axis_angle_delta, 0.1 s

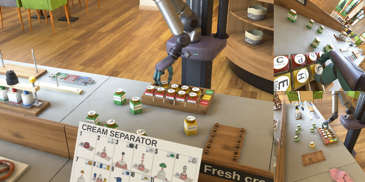R 386 12 96, 1 1 -100, 79 -61 0, 31, tips 15 22 125, 24 67 125, 6 68 125, -10 42 56, -22 42 51. Base. Camera 1737 701 881, -74 -47 -48, -51 86 -5

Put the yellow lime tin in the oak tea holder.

position: 0.0 0.0 -1.2; rotation: -0.25 -0.90 -0.35 0.1; gripper: 1.6; thumb: 0.1 1.6 -0.3; index: -0.1 -0.7 -0.2; middle: 0.0 -0.7 -0.2; ring: 0.0 0.0 0.0; little: 0.1 0.0 0.0
base: 0.0 0.0 0.0
